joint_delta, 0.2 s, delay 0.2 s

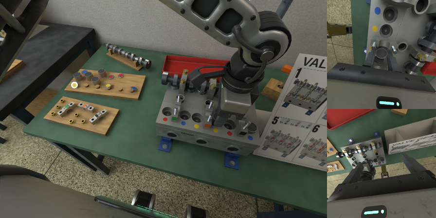R joints 128 33 -108 82 -60 98 -134, 468 -178 350, 0 0 -100, 0 -100 0, 110. L joints 116 -3 -117 95 -64 62 -5, 359 -71 137, 0 0 -100, 100 -1 0, 31. Torso joints 378. Base. Head 14 53. Camera 111 18 462, 58 15 -80, 25 -97 0

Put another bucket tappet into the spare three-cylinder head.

L488495490499490489504490 B500500500
